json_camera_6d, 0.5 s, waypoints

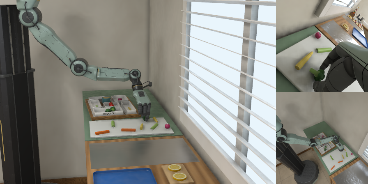R 41 151 2260, 0 97 25, 33 24 -91, 20, tips 20 28 149, 20 80 150, 8 53 85, -13 48 76. Base. Camera 743, 0 -97 -25
{"arm": {"position": [0.041, 0.151, 2.260], "rotation": [0.945, -0.084, 0.317, 0.328, 0.236, -0.915], "gripper": 0.020, "thumb": [0.020, 0.028, 0.149], "index": [0.020, 0.080, 0.150], "middle": [0.008, 0.053, 0.085], "ring": [-0.013, 0.048, 0.076]}, "base": [0.000, 0.000, 0.000]}

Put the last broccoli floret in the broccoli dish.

{"arm": {"position": [0.040, 0.125, 2.254], "rotation": [0.939, -0.088, 0.333, 0.345, 0.234, -0.909], "gripper": 0.005, "thumb": [0.020, 0.034, 0.148], "index": [0.021, 0.074, 0.149], "middle": [0.008, 0.053, 0.080], "ring": [-0.013, 0.049, 0.072]}, "base": [0.000, 0.000, 0.000]}
